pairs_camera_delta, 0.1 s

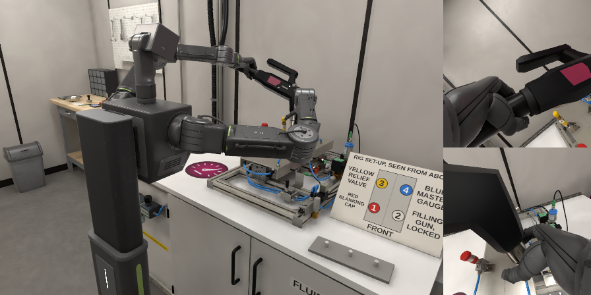R 309 -120 1316, -48 36 80, 88 16 46, 54, tips 13 6 105, 20 73 105, 5 73 105, -8 34 55, -18 32 50. L 148 -335 1385, 41 63 66, -58 74 -34, 11, tips 13 -16 102, 18 -47 107, 4 -31 101, -9 -39 99, -22 -43 91. Base. Camera 650, 0 -94 -33

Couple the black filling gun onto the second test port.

R: position x=-1 y=-1 z=+0 rotation rx=+0.1 ry=+0.0 rz=+0.0 grip=-3 thumb thumb_x=+0 thumb_y=+2 thumb_z=+0 index index_x=+0 index_y=-2 index_z=+0 middle middle_x=+0 middle_y=-3 middle_z=+0 ring ring_x=+0 ring_y=+0 ring_z=+0 little little_x=+0 little_y=+0 little_z=+0 | L: position x=-3 y=-3 z=-3 rotation rx=-1.3 ry=+1.3 rz=+1.3 grip=-11 thumb thumb_x=+5 thumb_y=-46 thumb_z=-21 index index_x=-5 index_y=+35 index_z=-21 middle middle_x=+1 middle_y=+6 middle_z=-4 ring ring_x=+0 ring_y=+0 ring_z=+0 little little_x=-1 little_y=+0 little_z=+0 | base forward=+0 left=+0 turn_left=+0.0
